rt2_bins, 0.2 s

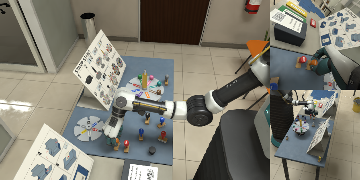R 539 -118 61, 0 0 -100, 36 93 0, 15, tips 15 32 124, 24 62 125, 6 62 125, -10 40 63, -21 39 57. Base. Camera 371 357 888, 11 -70 -71, -99 -14 -1

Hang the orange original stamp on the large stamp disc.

0 127 126 136 128 128 127 254 127 123 131 129 129 129 128 129 129 128 128 126 128 129 127 128 128 128
